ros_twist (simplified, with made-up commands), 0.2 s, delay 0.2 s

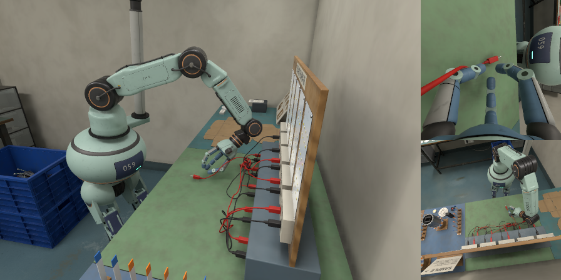R 355 165 46, -47 -61 -64, -88 25 40, 22, tips 0 -19 147, 16 9 147, -16 10 146. Base. Camera 860 -543 556, -52 75 -40, 82 57 -1

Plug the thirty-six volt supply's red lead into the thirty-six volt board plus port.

twist: {linear: {x: -0.036, y: -0.049, z: -0.063}, angular: {x: 0.00, y: -0.01, z: -0.03}}
gripper: {position: 0.022}
thumb: {thumb_x: 0.000, thumb_y: 0.000, thumb_z: 0.000}
index: {index_x: 0.000, index_y: 0.000, index_z: 0.000}
middle: {middle_x: 0.000, middle_y: 0.000, middle_z: 0.000}
cmd_vel: {linear: {x: 0.000, y: 0.000}, angular: {z: 0.00}}
